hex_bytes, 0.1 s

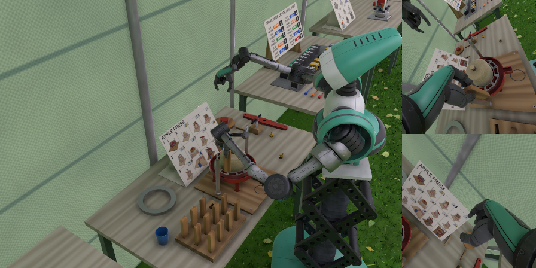R 78 915 1727, 0 100 0, -93 0 36, 27, tips 16 18 124, 15 77 125, 6 43 74, -10 40 66, -21 39 59. L 76 1050 1353, 0 100 0, -18 0 -98, 9, tips 15 -33 124, 25 -56 126, 7 -58 125, -10 -42 56, -22 -42 51. Base. Camera 1309, -2 57 82, 100 4 0

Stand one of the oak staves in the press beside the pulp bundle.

800800800800800800B758008008008008008008008008008008008008008008007C57977C78038058FEFFF800800800800800800800800800800800800800800800800800800
